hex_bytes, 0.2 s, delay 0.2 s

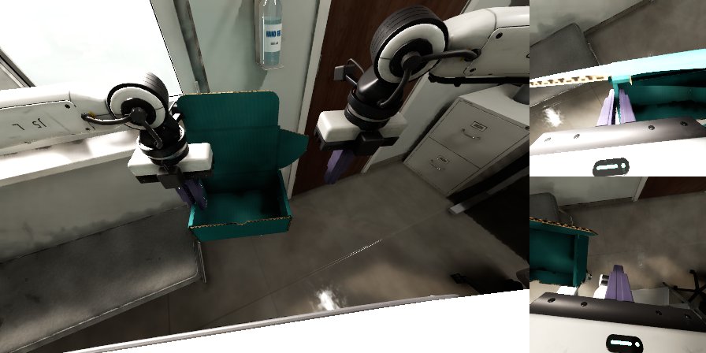R 154 315 264, -2 100 9, 99 0 12, 0. L -163 370 226, 0 100 0, 99 0 12, 9. Base. Head -7 50. Camera 1332, 0 76 65, 100 0 0

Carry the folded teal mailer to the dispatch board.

7FC806808800800800FF8809807803800800800EFC9977EE6C7800800
